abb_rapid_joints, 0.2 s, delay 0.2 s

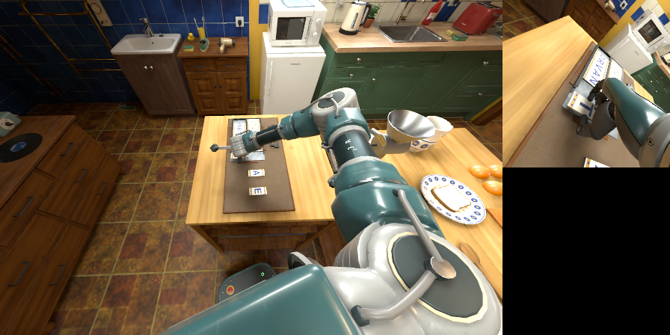R joints 81 34 -121 86 37 -53 103, 613 -167 28, -1 0 -100, 95 -33 0, 19, tips 17 24 107, 17 69 107, 7 45 63, -10 42 56, -22 41 51. Torso joints 833. Base. Head -22 56. Camera 121 -31 682, 52 -21 -83, -38 -93 0
MoveAbsJ [81.1,34.4,-121.4,85.7,37.4,-53.1,103.3], vmax, fine, tool0;
g_MoveTo 18.6;
Set_thumb [16.7,23.6,106.7];
Set_index [17.0,69.1,107.2];
Set_middle [6.5,45.1,62.6];
Set_ring [-10.5,42.1,56.4];
Set_little [-21.9,41.5,51.2];
Set_torso [832.9];
Set_base [0.0,0.0,0.0];
Set_head [-22.1,55.7];

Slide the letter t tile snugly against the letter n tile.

MoveAbsJ [79.3,33.9,-121.2,83.5,36.2,-51.3,103.2], vmax, fine, tool0;
g_MoveTo 3.0;
Set_thumb [17.0,30.5,104.5];
Set_index [18.1,62.3,104.9];
Set_middle [6.5,44.3,63.0];
Set_ring [-10.7,42.3,56.2];
Set_little [-21.5,41.5,51.0];
